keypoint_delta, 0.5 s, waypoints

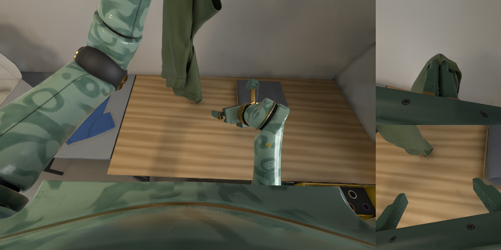R 156 450 316, -18 76 63, 97 2 25, 110. L -14 33 484, -4 30 95, 100 2 4, 4. Base. Camera 1453, 0 87 49, 100 0 0

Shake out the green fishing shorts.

R460497497477466512469466537 L524496524449491499459491492 B500500500
